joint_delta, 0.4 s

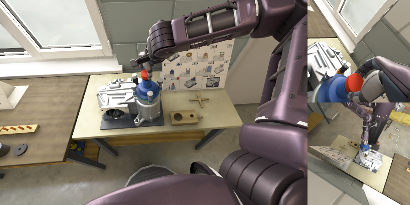R joints 120 42 -117 124 67 -61 81, 478 -87 1017, 0 1 -100, 99 16 0, 39, tips 12 14 104, 20 65 105, 6 66 105, -9 36 47, -18 35 43. Torso joints 641. Base. Head -15 56. Camera 119 -22 1350, 54 -14 -83, -26 -97 0

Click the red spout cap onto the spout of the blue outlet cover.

R491501496504485502506485t501513498i500494499m500494499r500500500l500500500 B500500500
